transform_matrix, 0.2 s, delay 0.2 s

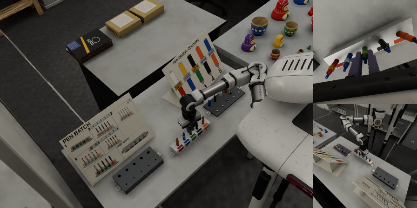R 592 55 92, 0 -1 -100, -23 -97 1, 15. Base. Camera -41 640 1362, 54 -35 -77, -66 -74 -13
matrix: 0.974 -0.227 -0.002 0.592 -0.227 -0.974 -0.006 0.055 0.000 0.006 -1.000 0.092; gripper: 0.015
base: 0.000 0.000 0.000

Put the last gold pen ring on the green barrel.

matrix: 0.974 -0.227 -0.002 0.592 -0.227 -0.974 -0.007 0.055 -0.001 0.008 -1.000 0.092; gripper: 0.025
